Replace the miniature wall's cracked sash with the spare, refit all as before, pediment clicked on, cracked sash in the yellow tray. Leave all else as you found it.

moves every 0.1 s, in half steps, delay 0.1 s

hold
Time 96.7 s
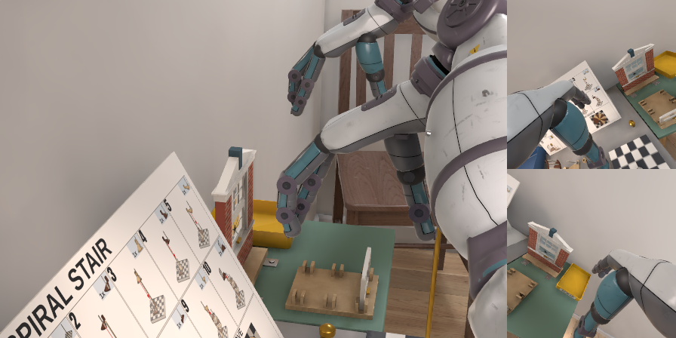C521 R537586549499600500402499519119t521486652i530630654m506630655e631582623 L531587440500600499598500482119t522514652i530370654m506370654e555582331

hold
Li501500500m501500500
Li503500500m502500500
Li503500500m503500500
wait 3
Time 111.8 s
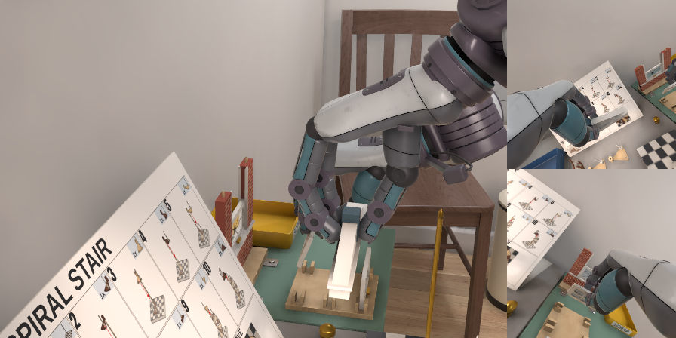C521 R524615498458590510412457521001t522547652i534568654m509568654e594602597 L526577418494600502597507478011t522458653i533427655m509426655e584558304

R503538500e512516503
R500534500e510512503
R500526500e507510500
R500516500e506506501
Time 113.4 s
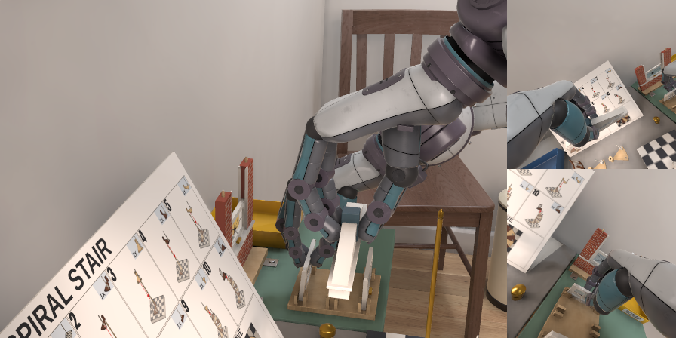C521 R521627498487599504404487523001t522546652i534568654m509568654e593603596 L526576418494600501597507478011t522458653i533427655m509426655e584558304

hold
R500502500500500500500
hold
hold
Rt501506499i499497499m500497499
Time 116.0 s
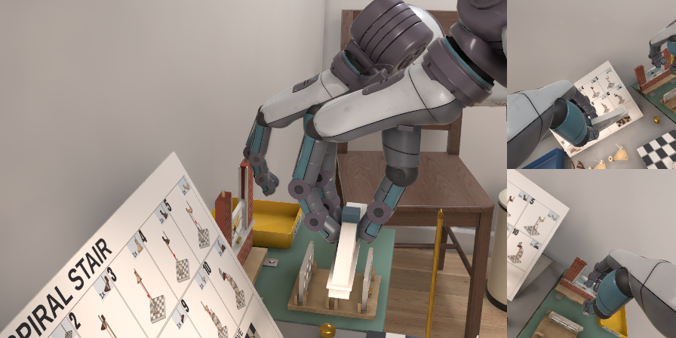C521 R512597501494600502403493523026t521535654i533581655m510581654e584588594 L526576418494600501597507478011t522458653i533427655m509426655e584558304

R427466523e484478489
R424510525499500498500e494500492
R440546520e503520498
R468566511e512532503
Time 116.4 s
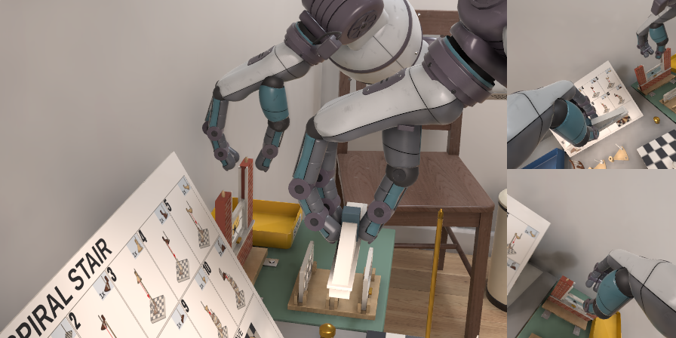C521 R497593506496600501403496522026t521535654i533581655m510581654e580583591 L526576418494600501597507478011t522458653i533427655m509426655e584558304

R491566504e516536505
R500552500e514526505
R502534499
R500520500
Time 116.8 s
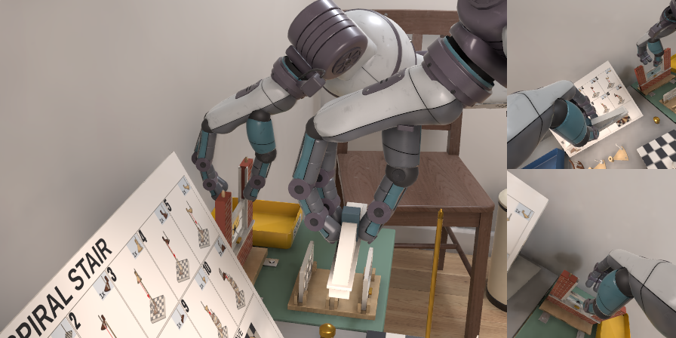C521 R494605507496600501403496522026t521535654i533581655m510581654e582589592 L526576418494600501597507478011t522458653i533427655m509426655e584558304

R500510500500500500500
R500506500
hold
hold
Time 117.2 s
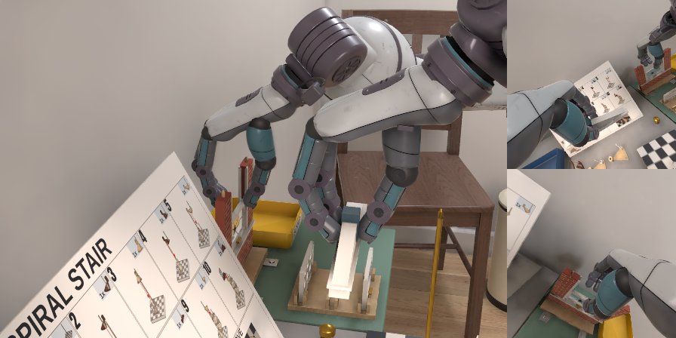C521 R494607507496600501403495522026t521535654i533581655m510581654e583590592 L526576418494600502597507478011t522458653i533427655m509426655e584558304

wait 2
R501512502t500505500i500496500m499497500
R501522502498500501500i500495500m499495500
R501528502t500502500i500499500m499500500
R501524502t500505498i500498499m500498499
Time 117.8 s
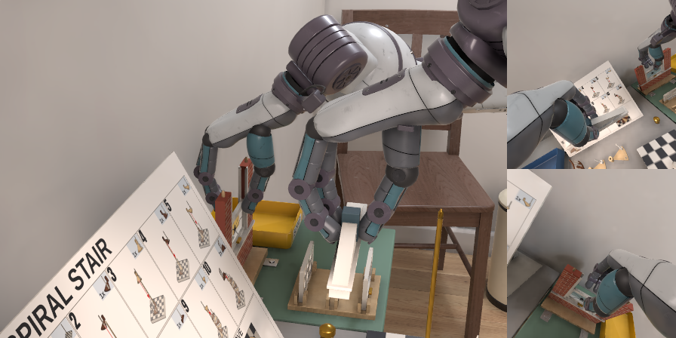C521 R494610507495600501403495522018t521539654i533577655m509578654e584592592 L526577418494600502597507478011t522458653i533427655m509426655e584558304

R500520500t500501500i500499500m500499500
R500512500t500503499
R500506500t501506498i500497499m500498499
Rt501512497i499494498m500495498
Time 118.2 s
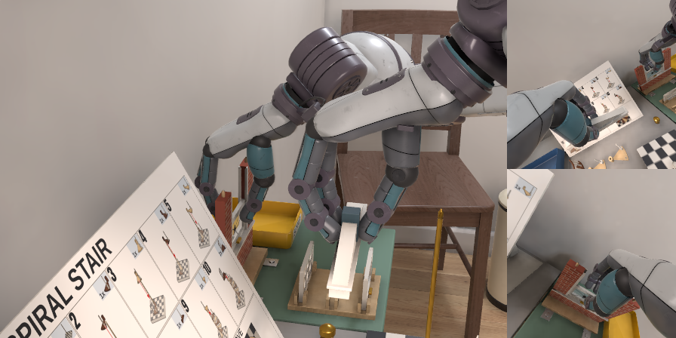C521 R494613507495600500403495522015t522542653i533576655m509577654e585594593 L526577418494600502597507478011t522458653i533427655m509426655e584558304

Rt500498501i500499500m500499500
Rt499493502i500499501m500498501
Ri501499501m500498501
Ri500497501m500496501
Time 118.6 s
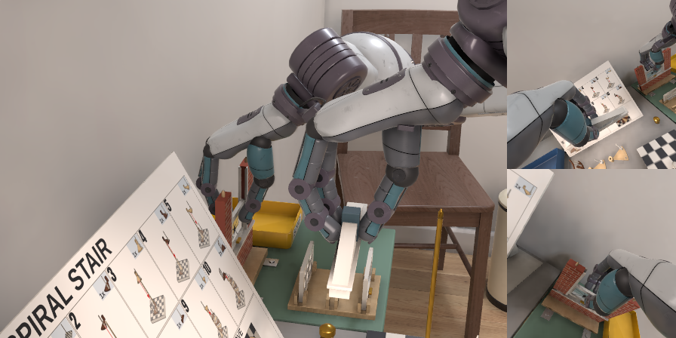C521 R494613507495600500403495522012t522542653i533573654m509574654e585594593 L526576418494600502597507478011t522458653i533427655m509426655e584558304

Ri500496500m500496500
Ri500495500m500495500
Ri500494500m500495500
Rt500501500i500499500m501500500
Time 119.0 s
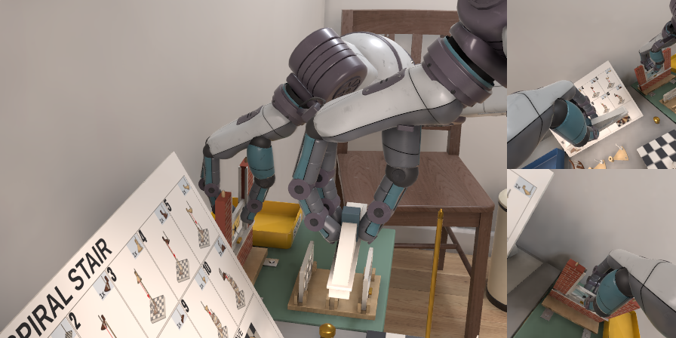C521 R494613507495600500403495522009t521540653i534569655m509569655e585594593 L526577418494600501597507478011t522458653i533427655m509426655e584558304

Rt501505499i499498499m500499499
Rt501510498i499497498m500497498
Rt501514496i499494497m499494497
hold
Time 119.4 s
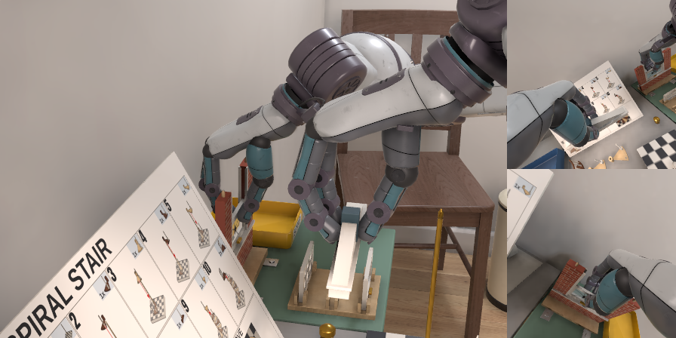C521 R494613507495600500403495522003t522545652i533568655m509568654e585594593 L526577418494600501597507478011t522458653i533427655m509426655e584558304

R502496499t501510497i499493498m499494497
R502484499
R500466500
R500442500e487468500
R502422499t501510497i498493497e480456497
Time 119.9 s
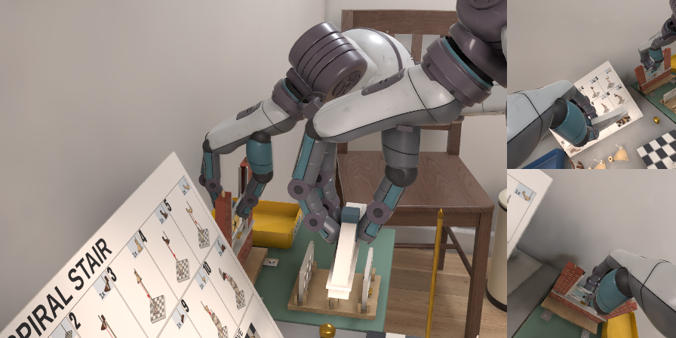C521 R494610507495600500403495522002t522546652i534567655m509568654e584593592 L526577418494600501597507478011t522458653i533427655m509426655e584558304

R502408499e478452494
R503406500e477450493
R511404504
R526412511500500497500
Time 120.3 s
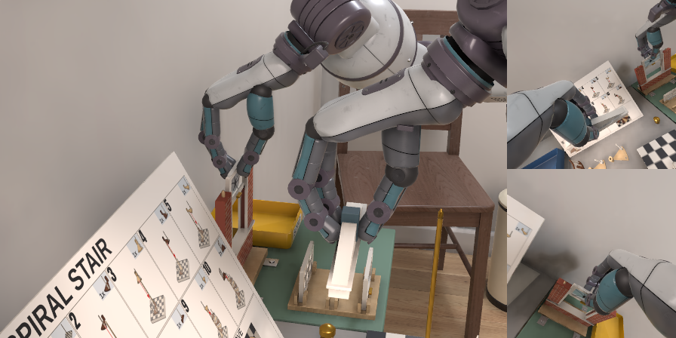C521 R494592507495600500403495522002t522546652i533567654m509568654e580583592 L526577418494600501597507478011t522458653i533427655m509426655e584558304

R553430523500500493500e514446525
R578454533499500488500e544422554
R590470542498500487500e564420567 Li500506498m499506498
R590482549496500485500e574430567
